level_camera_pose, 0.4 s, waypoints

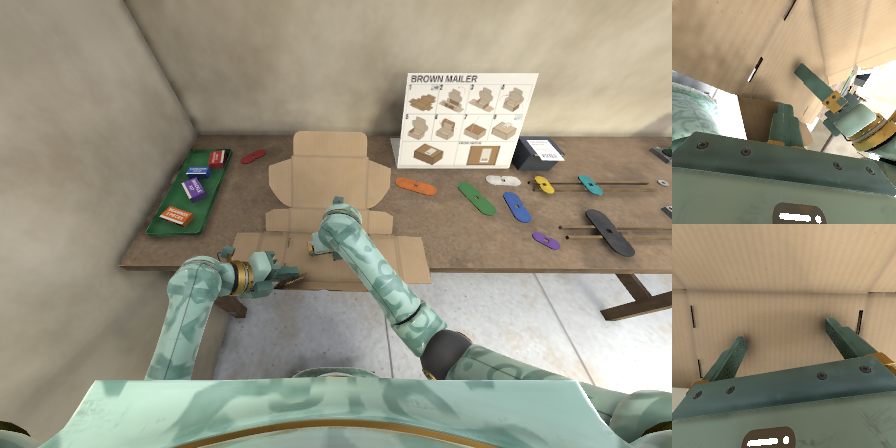R -6 551 311, -7 94 32, 98 0 21, 110. L -106 521 226, 67 64 37, 57 -77 30, 0. Base. Head 0 54. Camera 568, 0 81 58, 100 0 0
R499638328493594532598500521110 L473630307567564537557423530000 B500500500 E500500

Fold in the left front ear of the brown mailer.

R499640327492595531597501522110 L471630308567564537556423530000 E501500
